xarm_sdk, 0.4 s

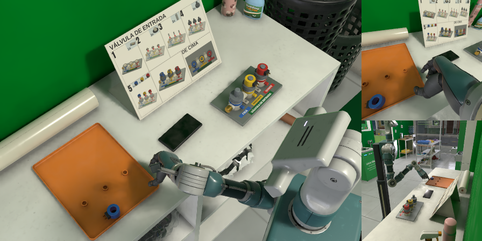R 474 -139 990, 49 24 -84, 43 -90 0, 29, tips 15 16 124, 15 77 125, 6 43 75, -10 40 66, -21 39 59. Base. Camera 147 392 2127, 23 -54 -81, -91 -41 1
arm.set_servo_cartesian([474.5, -138.5, 989.8, -179.9, -33.1, 25.4])
arm.set_gripper_position(259)
arm.move_thumb(15.1, 15.9, 124.0)
arm.move_index(14.8, 76.9, 125.1)
arm.move_middle(6.4, 43.3, 74.5)
arm.move_ring(-10.0, 40.4, 66.2)
arm.move_little(-21.1, 39.4, 59.4)
base.move(0.0, 0.0, 0.0)

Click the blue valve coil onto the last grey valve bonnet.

arm.set_servo_cartesian([499.9, -63.0, 980.1, -179.1, -31.0, 26.3])
arm.set_gripper_position(255)
arm.move_thumb(15.2, 15.8, 124.0)
arm.move_index(15.5, 76.4, 125.0)
arm.move_middle(6.4, 43.3, 74.9)
arm.move_ring(-10.1, 40.7, 65.9)
arm.move_little(-20.8, 39.4, 59.5)
base.move(-0.1, 0.0, 0.0)
